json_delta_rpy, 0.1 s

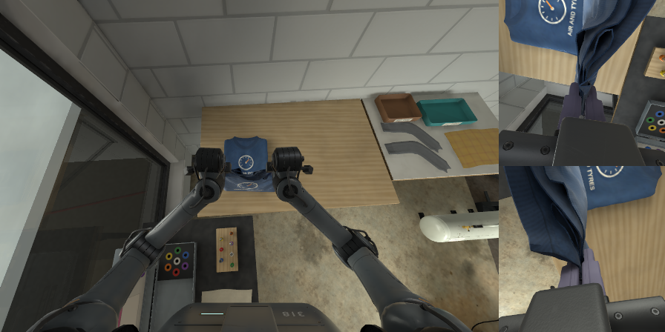R 442 -103 368, 17 0 -98, 98 1 17, 7. L 440 109 369, 17 0 -98, -98 0 -17, 8. Base. Head 0 69. Camera 216 0 1011, 36 0 -93, 0 -100 0

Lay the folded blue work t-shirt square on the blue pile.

{"right": {"grip": 0.06}, "left": {"grip": 0.07}, "base": {"forward": 0.1, "left": 7.6, "turn_left": 0.0}}
